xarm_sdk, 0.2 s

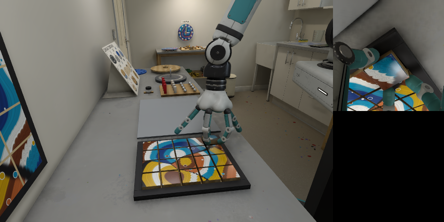R 450 175 35, 1 18 -98, -33 93 16, 51, tips 0 -33 147, 106 -35 135, 18 28 147, -20 28 147, -104 -34 137. Camera 451 715 364, 23 -88 -41, -97 -24 -4
arm.set_servo_cartesian([449.8, 175.4, 34.9, 170.7, 4.1, -160.9])
arm.set_gripper_position(273)
arm.move_thumb(0.0, -32.9, 147.0)
arm.move_index(106.1, -34.5, 135.1)
arm.move_middle(17.8, 28.2, 147.0)
arm.move_ring(-19.6, 27.8, 147.4)
arm.move_little(-103.8, -34.0, 137.1)

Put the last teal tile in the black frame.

arm.set_servo_cartesian([449.9, 175.4, 34.8, 170.7, 4.2, -160.9])
arm.set_gripper_position(308)
arm.move_thumb(0.0, -36.9, 147.0)
arm.move_index(106.0, -34.4, 135.2)
arm.move_middle(21.8, 31.2, 147.0)
arm.move_ring(-21.3, 29.5, 147.3)
arm.move_little(-104.0, -33.9, 137.2)
